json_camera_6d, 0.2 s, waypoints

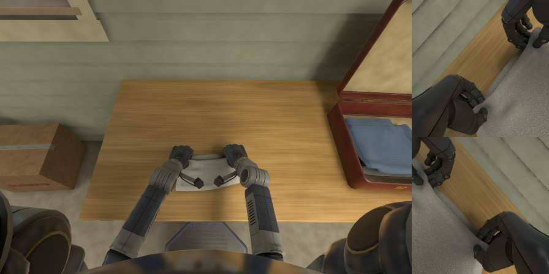R 96 95 800, 0 33 94, -31 -90 32, 6, tips 16 42 120, 21 63 124, 4 64 123, -12 64 122, -28 66 109. L -77 99 797, 0 33 95, -30 90 -31, 7, tips 17 -42 120, 21 -64 124, 4 -65 124, -12 -65 122, -28 -67 109. Base. Head 1 60. Camera 1560, 0 -50 -87
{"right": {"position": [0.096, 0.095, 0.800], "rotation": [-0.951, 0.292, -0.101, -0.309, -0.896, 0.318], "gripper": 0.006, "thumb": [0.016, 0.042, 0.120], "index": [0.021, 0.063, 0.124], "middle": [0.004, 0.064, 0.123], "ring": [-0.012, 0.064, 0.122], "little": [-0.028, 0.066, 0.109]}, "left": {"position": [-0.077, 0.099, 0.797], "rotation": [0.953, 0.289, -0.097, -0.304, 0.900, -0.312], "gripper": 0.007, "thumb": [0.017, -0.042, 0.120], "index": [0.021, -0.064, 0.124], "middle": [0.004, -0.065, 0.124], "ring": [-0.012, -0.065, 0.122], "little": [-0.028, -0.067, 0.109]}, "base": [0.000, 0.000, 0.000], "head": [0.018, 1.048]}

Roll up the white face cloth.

{"right": {"position": [0.096, 0.093, 0.801], "rotation": [-0.951, 0.294, -0.096, -0.309, -0.901, 0.303], "gripper": 0.000, "thumb": [0.017, 0.052, 0.117], "index": [0.021, 0.053, 0.122], "middle": [0.004, 0.059, 0.123], "ring": [-0.012, 0.060, 0.122], "little": [-0.028, 0.063, 0.109]}, "left": {"position": [-0.078, 0.098, 0.798], "rotation": [0.953, 0.290, -0.092, -0.304, 0.905, -0.297], "gripper": 0.000, "thumb": [0.018, -0.054, 0.115], "index": [0.021, -0.053, 0.121], "middle": [0.004, -0.059, 0.122], "ring": [-0.012, -0.061, 0.122], "little": [-0.028, -0.063, 0.109]}, "base": [0.000, 0.000, 0.000], "head": [0.020, 1.046]}
